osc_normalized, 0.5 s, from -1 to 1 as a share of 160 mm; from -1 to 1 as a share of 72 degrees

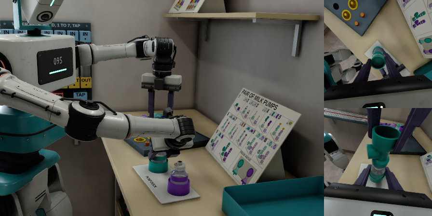R 442 155 64, -43 66 -62, 83 55 0, 53. L 440 160 184, 0 0 -100, 100 1 0, 51. Base. Camera 714 -959 529, -23 94 -25, 97 24 3

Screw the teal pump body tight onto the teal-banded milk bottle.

[0.000, 0.000, 0.000, 0.000, 0.000, 0.000, 0.33, -0.002, 0.001, -0.148, -0.006, 0.003, 0.000, 0.37, 0.000, 0.000, 0.000]
